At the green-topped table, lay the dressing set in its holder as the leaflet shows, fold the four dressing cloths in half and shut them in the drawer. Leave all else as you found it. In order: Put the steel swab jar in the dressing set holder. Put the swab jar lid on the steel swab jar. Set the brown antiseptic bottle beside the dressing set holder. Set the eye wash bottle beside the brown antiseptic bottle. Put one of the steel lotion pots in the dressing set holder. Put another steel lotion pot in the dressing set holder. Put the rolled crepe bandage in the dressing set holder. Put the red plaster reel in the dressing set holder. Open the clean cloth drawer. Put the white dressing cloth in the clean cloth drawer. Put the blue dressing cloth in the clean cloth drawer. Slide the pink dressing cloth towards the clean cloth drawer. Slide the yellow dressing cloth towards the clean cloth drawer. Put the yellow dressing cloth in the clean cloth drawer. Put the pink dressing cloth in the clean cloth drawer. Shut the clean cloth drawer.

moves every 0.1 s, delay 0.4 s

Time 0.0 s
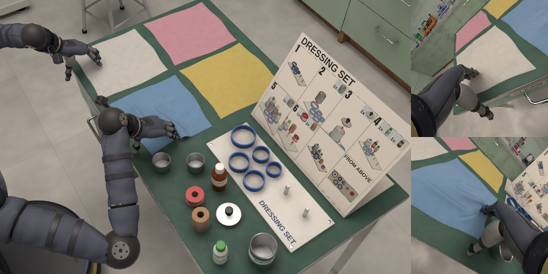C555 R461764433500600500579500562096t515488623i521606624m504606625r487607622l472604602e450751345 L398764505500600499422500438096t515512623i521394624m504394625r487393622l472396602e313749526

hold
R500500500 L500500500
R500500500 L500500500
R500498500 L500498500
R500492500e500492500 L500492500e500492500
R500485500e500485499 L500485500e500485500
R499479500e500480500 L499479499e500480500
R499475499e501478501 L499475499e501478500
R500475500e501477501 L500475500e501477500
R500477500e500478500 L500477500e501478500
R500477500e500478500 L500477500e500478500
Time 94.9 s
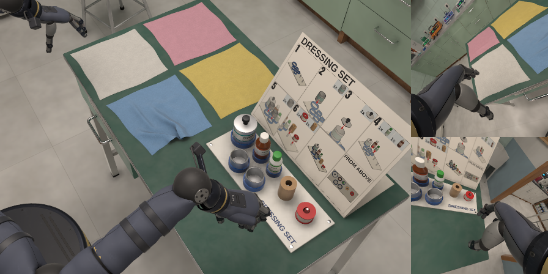C555 R518730354500600500599500511069t515505625i524588626m507589626r490540566l479539559e433697305 L391729500500600499422500438096t515512623i521394624m504394625r487393622l472396602e309713523

hold
hold
hold
hold
hold
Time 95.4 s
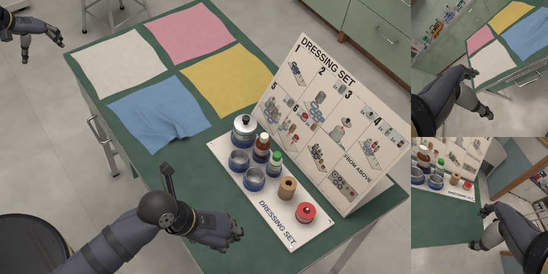C555 R505730344500600500599500510069t515505625i524588626m507589626r490540566l479539559e418697293 L378729490501600499422500438096t515512623i521394624m504394625r487393622l472396602e294713511

hold
hold
R498500506500499500500t500506500i500496500m499495500 L500503498501500499500t500494501i500506501m500507500r500507500l500505503
R494499512500498500500t500509500 L500505495501501498500t500489501i500512501m500512500r500512500l500509505
R490498522500496500500t500504500i500496500m500495499 L501510491502501497500t500488501i500513501m500512500r500512500
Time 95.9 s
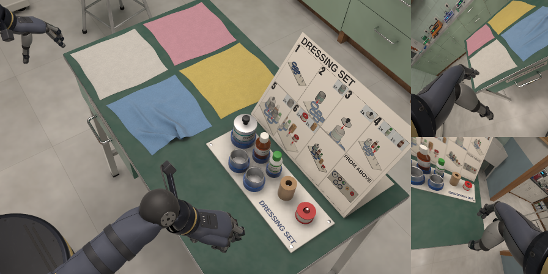C555 R506730345500600500599500511069t515505625i524588626m507589626r490540566l479539559e418697293 L378729490500600499422500438096t515512623i521394624m504394625r487393622l472396602e294713511

R487498532500495500500t500504500i500495500m500495499 L502515488503501495500t500487500i500512500m500512500r500512500l501510504
R484499539500494500500t500503500m500495500 L502519486504501494500t500488500i500511500m500512500r500512500l501510503
R482498543500493500500i500496500 L502520485505501494500t500488500i500511500m500512500r500512500l501509502
R482498544500493500500t500503500m500498500 L502520483505502494500t500487500i500511500m500512500r500512500l500513501
R482498544500493500500t500501500 L502521483504502494500t500489500i500511500m500512500r500512500l500512500
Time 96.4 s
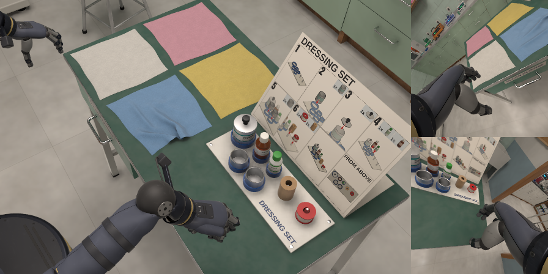C555 R503730352500600500599500515058t515511625i524584626m506584625r490540566l479539559e419697294 L379732488504600502421504439079t515501624i521407626m504406625r487405622l472404607e294715511

R482498543500492500500 L502521483504502493500t500501500i500501500m500501500r500506500l500506500
R481498544500492500500 L502521483505502493500t500493499i500505499m500502499r500505500l500504500
R481498544500493501500 L502521483505502494500t500499500i500503500m500503500
R482498544500493501500 L502521484504502494500t500496500
R482499543500493500500 L503521484504502493500i500501500m500500501
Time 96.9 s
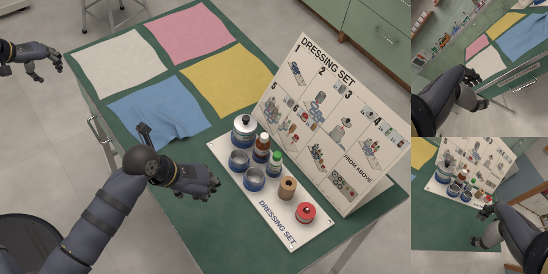C555 R493729375500600500596500528050t516515625i524580626m506579625r490540566l479539559e424700302 L381744479515598510421518442044t515483624i521424626m504424625r488424622l473423609e292723508

R482499542500493500500 L504521484505501493500t501487498i500506499m500502499e500515492
R483499539500493500500 L506523485505501494500t500498500i500501500m500501500
R484500536500493500500 L509524487504501494500t500494499i500504499m500504499
R485502534500493500500 L512526488504501493500t499505501i500497501m500501501
R486502532501492500500 L514526489504500493500i500498500
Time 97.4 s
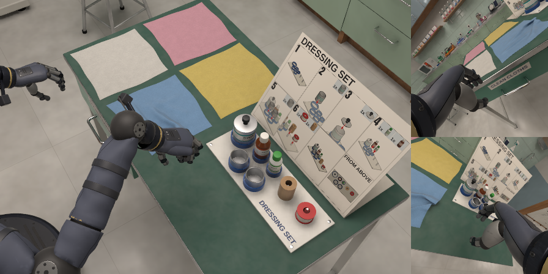C555 R482729399500600500591500540050t516515625i524580626m506579625r490540566l479539559e430703315 L383755471528594518422533447039t515480624i521427625m504426626r488427622l473425609e291733503

R486502531501492500500 L515526489504500493500
R486502530500493500500 L515526490504500493500e507515487
R486502530500493500500 L514527490504500494500e508513487
R486502530500493500500 L514527490504500494500
R487502528500494500500 L514525491504500494500
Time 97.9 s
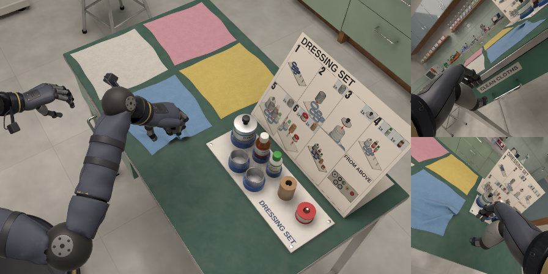C555 R474729418500600500585500553050t516515625i524580626m506579625r490540566l479539559e433704328 L390768464539588526426547451035t515478624i521428625m504428626r488427622l473425609e293742497

R488502525500494500500 L512522492503500494500
R491501518501495500500 L509516494502500496500
R495501511 L505509496501500498500
R498500505500499500500 L503504497
R499500501
